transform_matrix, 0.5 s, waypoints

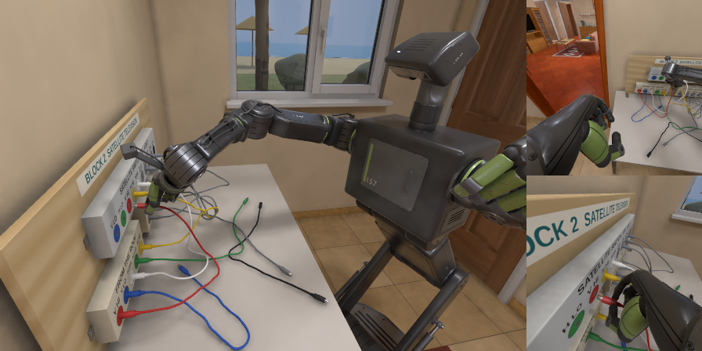R 660 -242 197, 47 -15 -87, -28 -96 1, 1, tips 18 35 106, 20 57 108, 6 45 62, -10 43 55, -22 42 50. L 322 238 410, 5 -58 -82, -100 -10 0, 10, tips 17 -29 107, 18 -65 108, 6 -44 74, -10 -40 66, -21 -39 60. Base. Camera 693 367 574, -45 -77 -45, -87 49 3
right matrix: 0.837 -0.282 0.468 0.660 -0.240 -0.959 -0.148 -0.242 0.491 0.012 -0.871 0.197; gripper: 0.001; thumb: 0.018 0.035 0.106; index: 0.020 0.057 0.108; middle: 0.006 0.045 0.062; ring: -0.010 0.043 0.055; little: -0.022 0.042 0.050
left matrix: 0.078 -0.995 0.055 0.322 -0.812 -0.096 -0.576 0.238 0.579 0.000 -0.816 0.410; gripper: 0.010; thumb: 0.017 -0.029 0.107; index: 0.018 -0.065 0.108; middle: 0.006 -0.044 0.074; ring: -0.010 -0.040 0.066; little: -0.021 -0.039 0.060
base: 0.000 0.000 0.000

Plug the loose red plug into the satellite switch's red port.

right matrix: 0.856 -0.313 0.411 0.668 -0.279 -0.950 -0.142 -0.243 0.435 0.007 -0.900 0.199; gripper: 0.000; thumb: 0.019 0.042 0.103; index: 0.021 0.049 0.103; middle: 0.006 0.045 0.063; little: -0.021 0.041 0.051
left matrix: 0.078 -0.995 0.055 0.322 -0.812 -0.095 -0.575 0.238 0.578 0.000 -0.816 0.409; thumb: 0.017 -0.030 0.107; index: 0.018 -0.064 0.108; ring: -0.010 -0.040 0.065; little: -0.021 -0.039 0.059
